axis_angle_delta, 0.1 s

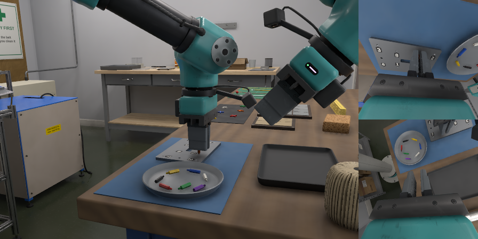R 695 -172 131, -13 68 -73, 99 14 -5, 14. L 768 9 29, 0 0 -100, -96 -27 0, 5. Camera 249 -349 224, 77 60 -22, 62 -79 -2

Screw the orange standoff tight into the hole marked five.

left position: 0.0 0.0 0.1; rotation: 0.00 0.00 -1.00 26.5; gripper: 0.4
